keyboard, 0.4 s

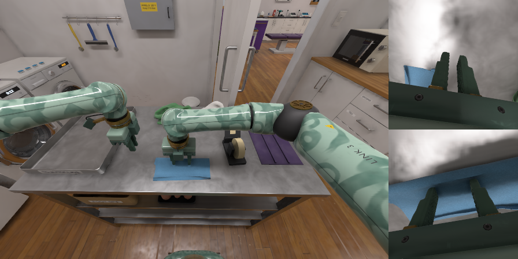R -50 453 274, 0 100 -1, 100 0 -1, 50. L -233 394 305, 0 100 -1, -1 1 100, 14. Base. Head 0 45. Camera 477, 0 71 71, 100 0 0

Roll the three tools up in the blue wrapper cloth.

R> a1 w15
